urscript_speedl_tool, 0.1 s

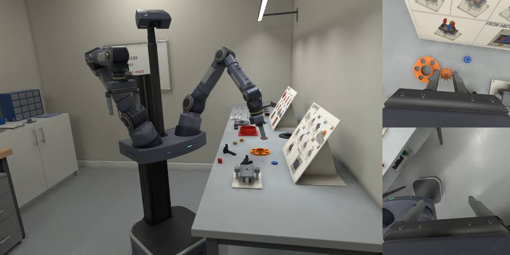R -292 182 1092, 0 100 0, -78 0 -63, 110. L 347 395 1292, 26 97 -4, -17 0 -98, 32. Base. Camera 511, -1 25 97, 100 6 0

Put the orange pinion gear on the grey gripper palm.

speedl(in_tool([0.000, 0.000, 0.000, 0.00, 0.00, 0.00]), a=5) # right
rq_move(0) # right
speedl(in_tool([-0.077, 0.273, -0.031, -0.10, 0.04, 0.28]), a=5) # left
rq_move(202) # left
set_base([0.000, 0.000, 0.00])
